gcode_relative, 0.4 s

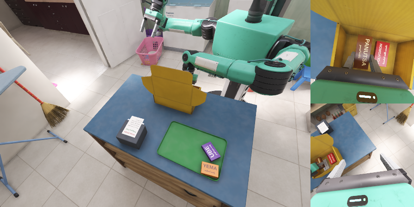R 471 -431 1112, 61 0 -79, -1 -100 0, 110. L 524 -58 873, 39 16 -90, 39 -92 0, 44. Base. Camera 969 343 1508, -33 -55 -77, -77 62 -12

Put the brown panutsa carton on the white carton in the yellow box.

T2 G91 G1 X0.5 Y-0.3 Z-4.2 A0.0 B0.0 C0.0 S40.7
